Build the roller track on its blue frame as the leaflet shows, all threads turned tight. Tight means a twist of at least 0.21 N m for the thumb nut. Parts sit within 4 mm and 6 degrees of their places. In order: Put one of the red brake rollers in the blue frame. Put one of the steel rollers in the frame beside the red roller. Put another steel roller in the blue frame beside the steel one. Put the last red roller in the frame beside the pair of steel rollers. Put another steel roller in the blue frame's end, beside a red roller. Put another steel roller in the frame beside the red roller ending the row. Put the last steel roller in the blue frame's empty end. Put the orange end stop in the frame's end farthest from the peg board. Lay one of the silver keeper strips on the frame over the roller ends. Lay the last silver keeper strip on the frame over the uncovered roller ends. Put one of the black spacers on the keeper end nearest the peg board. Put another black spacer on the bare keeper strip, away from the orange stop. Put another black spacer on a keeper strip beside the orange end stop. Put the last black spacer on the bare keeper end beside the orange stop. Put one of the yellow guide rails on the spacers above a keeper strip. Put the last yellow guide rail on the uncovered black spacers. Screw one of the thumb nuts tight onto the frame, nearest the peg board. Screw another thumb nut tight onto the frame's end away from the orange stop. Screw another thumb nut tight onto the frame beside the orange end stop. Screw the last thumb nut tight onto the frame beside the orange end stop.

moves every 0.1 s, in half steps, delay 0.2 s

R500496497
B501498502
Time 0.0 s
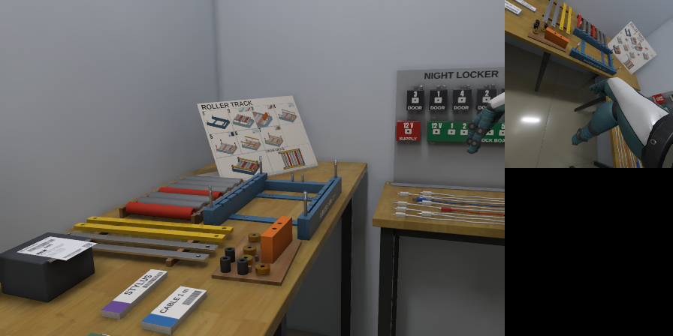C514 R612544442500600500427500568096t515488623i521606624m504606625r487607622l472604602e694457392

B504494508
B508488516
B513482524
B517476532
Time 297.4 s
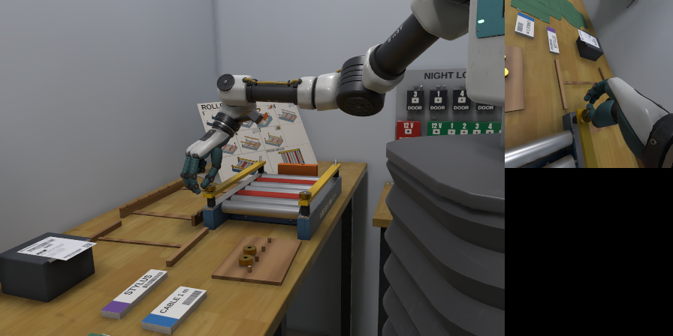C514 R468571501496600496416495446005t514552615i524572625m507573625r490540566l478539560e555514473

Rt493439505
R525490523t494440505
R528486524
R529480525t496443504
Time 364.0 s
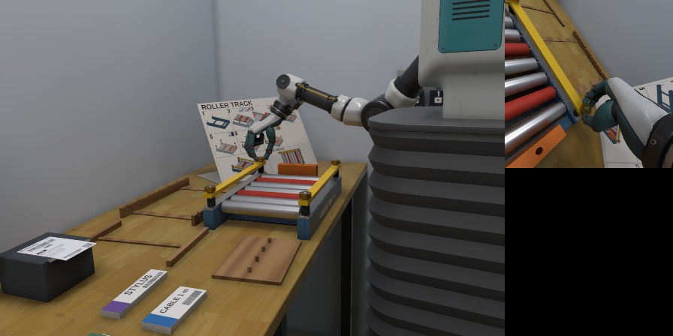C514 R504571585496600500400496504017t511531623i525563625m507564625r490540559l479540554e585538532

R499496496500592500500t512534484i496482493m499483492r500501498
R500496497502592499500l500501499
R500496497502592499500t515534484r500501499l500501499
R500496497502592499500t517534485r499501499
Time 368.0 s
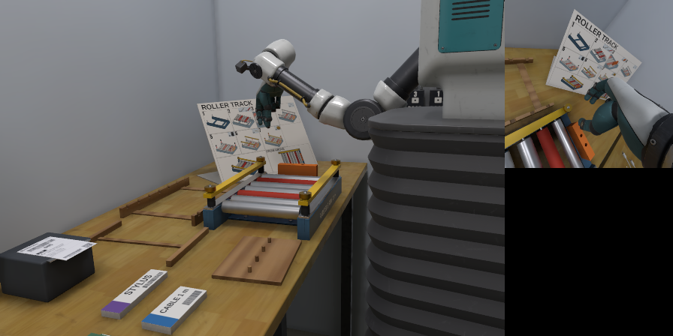C514 R508543578499600504479496598040t515519624i523574625m506574625r490540566l478539560e566535507

done
